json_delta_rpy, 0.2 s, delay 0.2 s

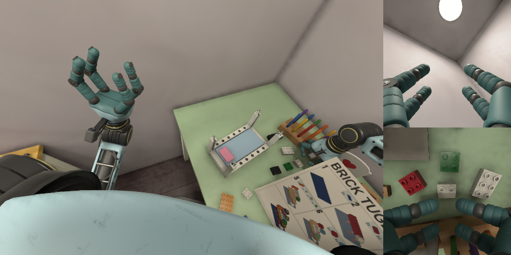R 434 -409 55, 0 0 -100, 82 57 0, 18, tips 19 -17 109, 19 18 109, -19 17 108, -19 -17 109. L 294 214 490, 14 -27 95, -2 -96 -27, 46, tips 19 31 131, 19 -31 131, -19 -31 131, -19 31 131. Base. Head 14 59. Camera 117 16 655, 50 13 -86, 25 -97 0

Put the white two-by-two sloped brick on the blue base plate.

{"right": {"position": {"x": -0.3, "y": 0.3, "z": -0.7}}, "left": {"grip": 0.42}}
